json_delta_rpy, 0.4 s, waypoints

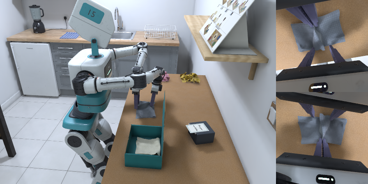R 427 84 848, -14 1 -99, 6 100 0, 4. L 320 76 842, 0 0 -100, -6 -100 0, 66. Base. Camera 458 -1298 1673, -8 88 -47, 100 10 0

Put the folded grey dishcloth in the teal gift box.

{"right": {"position": {"x": 1.6, "y": -0.1, "z": 6.8}, "rotation": {"roll": 0.3, "pitch": 4.2, "yaw": 0.1}, "grip": 0.00}, "left": {"position": {"x": 11.1, "y": 0.1, "z": -0.7}, "rotation": {"roll": -0.2, "pitch": -1.1, "yaw": 0.0}}, "base": {"forward": -0.1, "left": 0.0, "turn_left": 0.0}}
